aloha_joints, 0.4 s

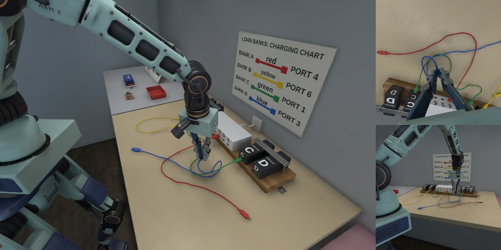R joints 18 40 31 95 -17 44 -48, 579 73 939, 9 15 -99, -90 43 -1, 11. Torso joints 380. Base. Camera 573 -384 1368, -7 82 -56, 100 7 -3
[0.322, 0.706, 0.536, 1.661, -0.290, 0.767, -0.839, 0.08, 0.380, 0.000, 0.000, 0.000]

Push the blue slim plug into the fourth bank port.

[0.284, 0.819, 0.404, 1.417, -0.219, 0.766, -0.577, 0.00, 0.380, 0.000, 0.000, 0.000]
